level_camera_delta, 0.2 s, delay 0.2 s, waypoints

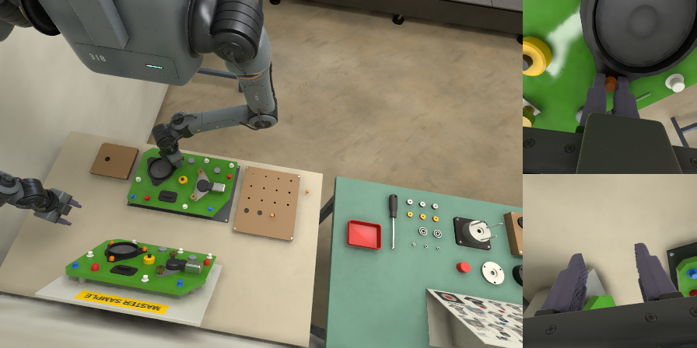R -605 984 266, 0 100 0, 30 0 95, 54. L -293 1076 516, 0 100 0, -58 0 81, 12. Base. Camera 1135, 5 92 40, 100 -5 0

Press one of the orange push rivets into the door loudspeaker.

R500500500 L500505500500500500488 B500500500
